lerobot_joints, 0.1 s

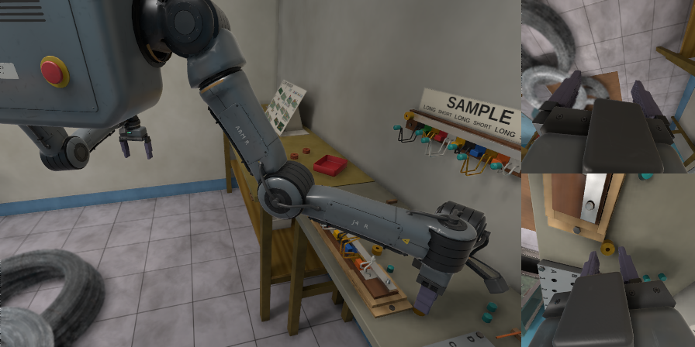R joints -9 26 108 62 -67 -89 -91, -34 -743 862, 0 0 -100, 79 -61 0, 38. L joints 14 -4 7 89 -24 -104 17, 505 238 912, 0 0 -100, 0 -100 0, 94. Torso joints 548. Base. Camera -493 -440 1387, 88 13 -46, 15 -99 0
{"right_j1.pos": -9.0, "right_j2.pos": 26.3, "right_j3.pos": 108.3, "right_j4.pos": 62.0, "right_j5.pos": -67.3, "right_j6.pos": -89.3, "right_j7.pos": -91.4, "right_grip.pos": 40, "left_j1.pos": 13.9, "left_j2.pos": -4.0, "left_j3.pos": 7.5, "left_j4.pos": 89.4, "left_j5.pos": -24.1, "left_j6.pos": -104.0, "left_j7.pos": 17.2, "left_grip.pos": 100, "t1.pos": 547.8, "forward.pos": 0.0, "left.pos": 0.0, "turn_left.pos": 0.0}

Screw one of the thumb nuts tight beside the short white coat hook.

{"right_j1.pos": -10.3, "right_j2.pos": 26.0, "right_j3.pos": 106.7, "right_j4.pos": 61.0, "right_j5.pos": -65.9, "right_j6.pos": -87.1, "right_j7.pos": -91.4, "right_grip.pos": 40, "left_j1.pos": 13.9, "left_j2.pos": -4.0, "left_j3.pos": 7.5, "left_j4.pos": 89.5, "left_j5.pos": -24.1, "left_j6.pos": -104.0, "left_j7.pos": 17.2, "left_grip.pos": 100, "t1.pos": 547.7, "forward.pos": 0.0, "left.pos": 0.1, "turn_left.pos": 0.0}
